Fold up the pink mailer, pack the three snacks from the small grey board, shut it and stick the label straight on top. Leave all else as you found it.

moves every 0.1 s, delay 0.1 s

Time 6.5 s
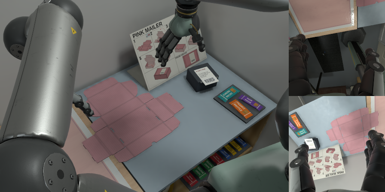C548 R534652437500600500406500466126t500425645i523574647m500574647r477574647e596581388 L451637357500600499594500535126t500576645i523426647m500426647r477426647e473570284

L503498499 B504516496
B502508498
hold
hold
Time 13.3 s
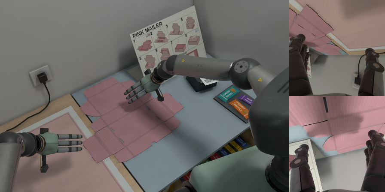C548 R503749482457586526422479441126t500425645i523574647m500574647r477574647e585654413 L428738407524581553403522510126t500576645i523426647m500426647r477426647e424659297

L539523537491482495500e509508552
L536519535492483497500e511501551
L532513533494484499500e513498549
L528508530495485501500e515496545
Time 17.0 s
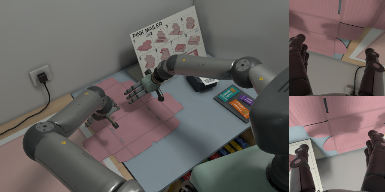C548 R503749482457586526422479441126t500425645i523574647m500574647r477574647e585653414 L459749449486586549422521441126t500576645i523426647m500426647r477426647e443652351

R510523500 L509523498499501501500
R509520500500500500500 L508520499
R507515499e493522492 L505515499
R504509499 L502510498
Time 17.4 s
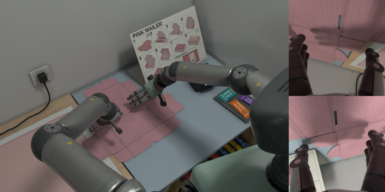C548 R506759482457586526422479441126t500425645i523574647m500574647r477574647e585660412 L462759449486587548422520441126t500576645i523426647m500426647r477426647e446657353

R502508498 L501507499
R502508497 L501508499
R502508497 L501508499
R503508498498500500500
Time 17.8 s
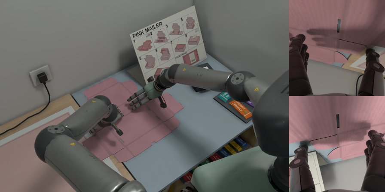C548 R506760482457586528422481440126t500424645i523574647m500574647r477574647e583665410 L462760449485586548421519441126t500577644i523426647m500426647r477426647e447659354

hold
Lt500498501
R504506498t500501501 L500506498
R505503496 L503503497
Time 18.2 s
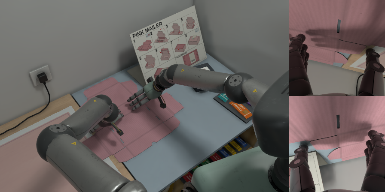C548 R506761482459587528422482440126t500424645i523574647m500574647r477574647e581665409 L462760449484587547421518441126t500577644i523426647m500426647r477426647e448659355

R507500494 L506499495t500498501
R511499489496500501500t500501500 L511498491500500496500
R515498485495499500500t500502500 L514498487499500495500t500497501e495497495
R516498483494499499500 L516499484497501495500e498496499
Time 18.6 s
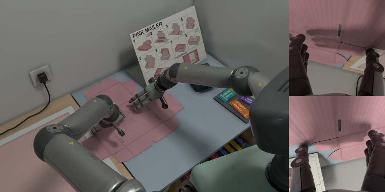C548 R509760480459588526422482440126t500424645i523574647m500574647r477574647e587662413 L465760447486587546421519441126t500577645i523426647m500426647r477426647e447659354

R517499482494499498500 L517499483496501495500t500497501
R517500481493499497500 L517500481495501494500
R517500481493499496500 L516500481494501494500
R517500480493499495500 L517500480494501494500
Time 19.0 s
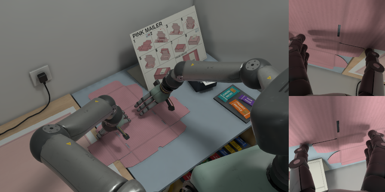C548 R516760473463591518423480440126t500425645i523574647m500574647r477574647e594657417 L471760439493591541421520442126t500575645i523426647m500426647r477426647e445657353

R517500480492499495500 L518500480494501494500
R517499480492499496500 L518500480493502494500
R518499480493498496500 L518500480493502494500t500499501
R519500480493498495500t500500501 L518500480494501494500
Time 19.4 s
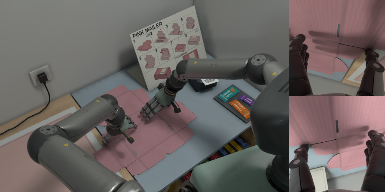C548 R522760464469595508422480440126t500425645i523574647m500574647r477574647e598654418 L478760431500595531421520442126t500575645i523426647m500426647r477426647e444656352

R518500480493499495500 L517500481494501494500
R518500482493499495500 L517500482493502495500t500499500e503499504
R519499484493499495500 L519500483493502495500e504499505
R522499486494499496500 L522500486494502495500e504501504
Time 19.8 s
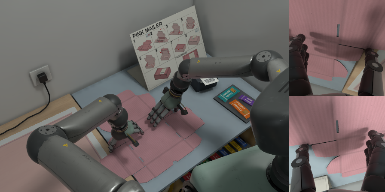C548 R530760456476597498422480441126t500424645i523574647m500574647r477574647e601652419 L486760423508597522421519442126t500575645i523426647m500426647r477426647e444656351

R524499489494499496500t500501500 L523500489495502495500e507502508
R525500491494500497500t500500499 L525500492495502495500
R525500492495500497500 L525500495496502496500t500499500
R526500496 L526500498
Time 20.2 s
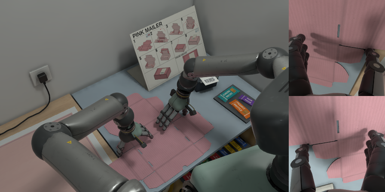C548 R540760451482598490421479442126t500425645i523574647m500574647r477574647e606650420 L495760419515598514420520443126t500577644i523426647m500426647r477426647e446656354

R526500500499501499500e515495502 L527499501499501499500t500498501
R527499503 L527499503
R527499504 L525500505500500499500
R525499506 L524500507500500499500t500498501
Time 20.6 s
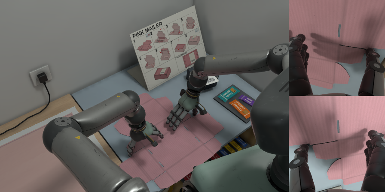C548 R552760452483598488421480443126t500425645i523574647m500574647r477574647e614647422 L507760419516598512420520444126t500576644i523426647m500426647r477426647e452657359

R522499507t500499500 L522499508
R517500507 L518499507
R513498505 L512499506
R507490501500499500500 L505494503
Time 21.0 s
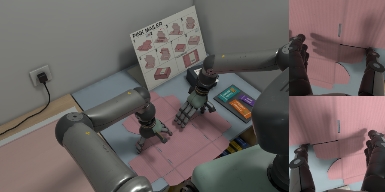C548 R560760455483598488421479443126t500424645i523574647m500574647r477574647e621647422 L515760423516598511420520444126t500576645i523426647m500426647r477426647e458659364

R505482494500497500500 L501489498500500501500t500498501
R511484472502488499500t500501500 L505492488499500506500t500499501
R522491450503478498500 L511500478498500511500t500501500e518494514
R530494441504473497500e532489497 L515505473497500514500
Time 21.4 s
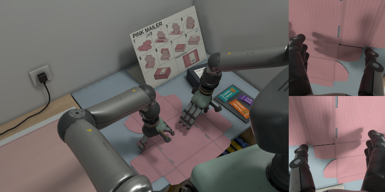C548 R565755447486598488429481433126t500424645i523574647m500574647r477574647e627642422 L517758420511599510419515444126t500575645i523426647m500426647r477426647e460657366

R532495440504472497500e531491496 L515505475497499514500
R532496441504472498500e527495494 L510508484497499510500
R530496443504472498500e528500494 L503510494498500505500
R526497446504473497500e523509495 L499511499498500502500
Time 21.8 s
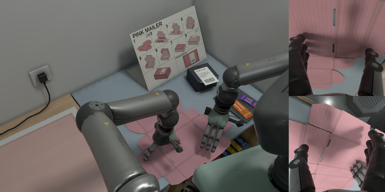C548 R579753421494599490462489408126t500425645i523574647m500574647r477574647e641637419 L522761412494600506418498443126t500576645i523426647m500426647r477426647e470657372

R519499448506473498500e513510497 L499510500499500502500
R511502450507474499500 L499512498499500502500
R502504454508476500500 L499515499498500503500
R493507457509476501500 L500515499i500503502
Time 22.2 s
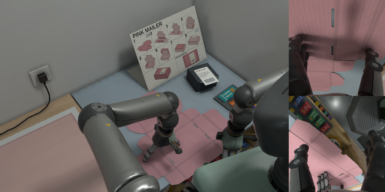C548 R585753399498600499501499400126t500425645i523574647m500574647r477574647e647640418 L522763412494600506418499443126t500576645i523423645m500425646r477426647e472658373

R487510459510477502500 Li500504502
R484510462510477503500 Li500505503
R483510463510477503500 Lt500499500i500505503m500502501
R482509465511478503500e431523498 Li500506503
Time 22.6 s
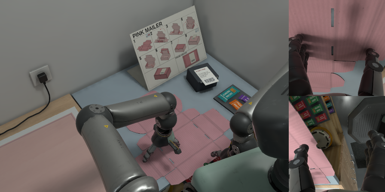C548 R580757381493599513536514408126t500425645i523574647m500574647r477574647e631648421 L522763412496600506417500444126t500577645i523423646m500425646r477426647e470659372

R483508469510479503500e430521491
R489505480506486502500 Li500506502
Lt500497501i500507503
hold
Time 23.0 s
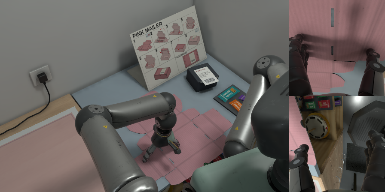C548 R573760371485597521557526422126t500425645i523574647m500574647r477574647e605656419 L522763412496600506417500444126t500577644i523423645m500425646r477426647e470659372

Li500508503m500502501
Li500509503
hold
R500500501 Lt500496502i500509504
R499500502 Li500510504
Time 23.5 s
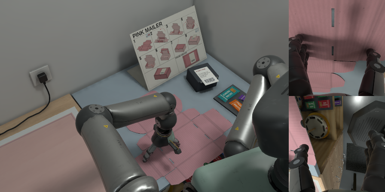C548 R573760371485597521557526422126t500425645i523574647m500574647r477574647e604656419 L522763412496600506417501444126t500577644i523424645m500426647r477426647e470659372

Lt500495502m500502500
Lt500495502i500511504
hold
Li500511505
R502505499 Lt500494503i500512505
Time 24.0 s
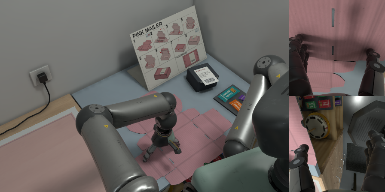C548 R573760371485597521557526422126t500425645i523574647m500574647r477574647e605656419 L522763412496600506417500444126t500577644i523424645m500426646r477426647e470659372

R503518497500501501500
R503528497e524535497 Li500513505m500502501
R501531500e539542495
R499527504e539534494 Lt500494502i500514505
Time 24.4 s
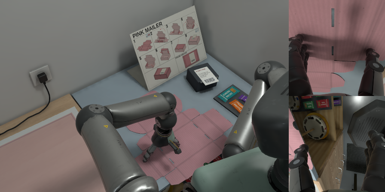C548 R573767370485596521556526421126t500425645i523574647m500574647r477574647e609664418 L522763412496600506417500444126t500577645i523424646m500426646r477426647e471659372

R496514508
R492503511 Lt500494502i500514505
R491500513 Lt500494502i500514505m500501501
R493496511
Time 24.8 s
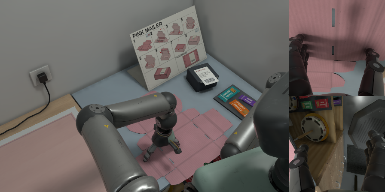C548 R572774373485596522556526421126t500425645i523574647m500574647r477574647e619672417 L522763412496600506417500444126t500576645i523425646m500427647r477426647e470659372

R495488508 Lm500501501
R496482506t500494498 Li500515505
R497479505t500491497 Lt500495502
R496477506t500489496 Li500515505
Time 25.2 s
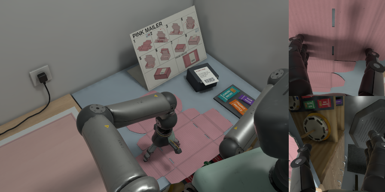C548 R570770375485597521556526421124t500432647i523574647m500574647r477574647e619669418 L522763412496600506418500443126t500575645i523425646m500427647r477426647e471659372

R493475510t500489496 Lt500496502i500516505
R491477515500500500500t500489495 Li500516506
R490481522498500499500 Lm500500499
R492485528496500497500
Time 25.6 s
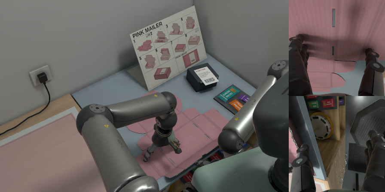C548 R568761379485597520556525421126t500426646i523574647m500574647r477574647e618661420 L522763412496600506418500443126t500575645i523425646m500427647r477426647e471659372

R496489533494501495500t500492496
R499493534492501494500t500492496e518480502 Li500517505
R500497533491501494500 Lm500499500
R500499529491501494500
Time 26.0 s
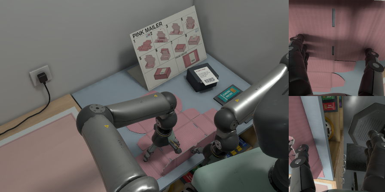C548 R566756391492599511557514419126t500424645i523574647m500574647r477574647e626652421 L522763412496600506418500443126t500575645i523425647m500427646r477426647e471659372

R499501523493501495500
R499502516495501496500 Lt500497501
R500502509t500497498 Li500517505
R501503506499501498500
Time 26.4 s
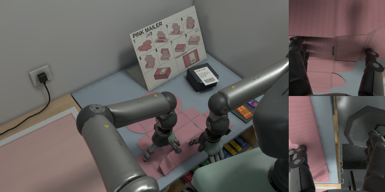C548 R565756400498600501558502419126t500422644i523574647m500574647r477574647e628650421 L522763413496600506418500443126t500575645i523425646m500426646r477426647e471659372

Rt500496498
R506501504t500496498
R518494501 Li500518506
R530490497t500497499
